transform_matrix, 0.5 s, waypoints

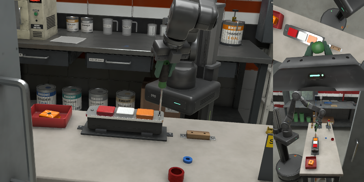R 463 157 231, -21 -35 -91, -85 52 0, 32. Base. Camera 1318 695 546, -75 -56 -36, -62 79 5
matrix: -0.478 -0.853 -0.210 0.463 -0.779 0.522 -0.346 0.157 0.405 -0.002 -0.914 0.231; gripper: 0.032
base: 0.000 0.000 0.000

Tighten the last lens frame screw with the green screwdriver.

matrix: 0.076 -0.997 0.032 0.463 -0.912 -0.083 -0.402 0.157 0.403 0.002 -0.915 0.238; gripper: 0.023
